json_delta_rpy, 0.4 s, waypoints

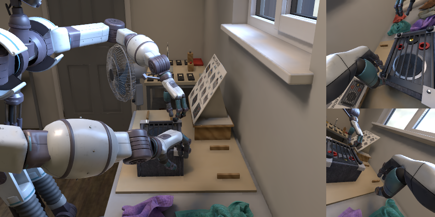R 631 -267 1036, 32 35 -88, 59 66 47, 36, tips 21 29 153, 34 86 155, 9 86 154. L 632 165 1023, 3 -2 -100, -70 72 -3, 28, tips 22 -33 153, 34 -82 155, 9 -82 154. Base. Camera 606 -1193 1588, -2 93 -37, 100 1 -3

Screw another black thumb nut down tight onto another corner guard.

{"right": {"position": {"x": -0.2, "y": 0.0, "z": -0.5}, "thumb": {"thumb_x": 0.2, "thumb_y": -0.7, "thumb_z": 0.3}, "index": {"index_x": 0.2, "index_y": 0.8, "index_z": 0.0}, "middle": {"middle_x": 0.0, "middle_y": 0.5, "middle_z": 0.7}}, "left": {"position": {"x": -1.2, "y": -0.5, "z": -0.8}, "rotation": {"roll": 0.0, "pitch": 0.0, "yaw": 24.6}, "thumb": {"thumb_x": 0.2, "thumb_y": 0.0, "thumb_z": 0.0}, "index": {"index_x": 0.0, "index_y": 0.4, "index_z": 0.0}, "middle": {"middle_x": 0.0, "middle_y": 0.7, "middle_z": 0.0}}, "base": {"forward": 0.2, "left": 0.0, "turn_left": 0.0}}
